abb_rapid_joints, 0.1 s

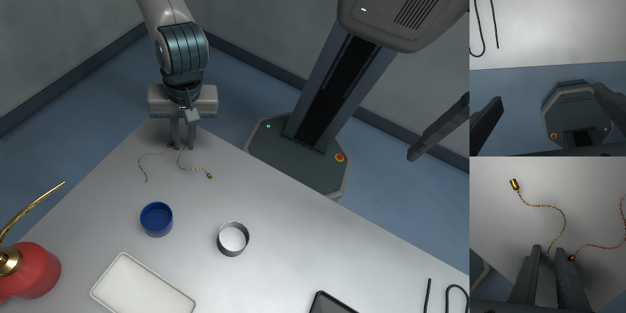R joints 91 52 -102 103 -92 79 -160, 597 -319 12, 0 1 -100, 52 -85 -1, 20. L joints 105 35 -86 107 -75 98 -107, 558 153 232, 0 0 -100, 0 -100 0, 128. Torso joints 672. Camera 930 -124 568, -54 -11 -83, -41 90 14
T_ROB_R: MoveAbsJ [91.3,51.9,-101.9,102.9,-91.6,78.9,-160.3], vmax, fine, tool0;
T_ROB_R: g_MoveTo 19.7;
T_ROB_L: MoveAbsJ [105.2,35.3,-86.4,106.6,-74.6,98.2,-107.3], vmax, fine, tool0;
T_ROB_L: g_MoveTo 128.0;
Set_torso [672.4];

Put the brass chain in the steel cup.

T_ROB_R: MoveAbsJ [91.3,51.8,-101.9,102.9,-91.6,78.9,-160.3], vmax, fine, tool0;
T_ROB_R: g_MoveTo 4.5;
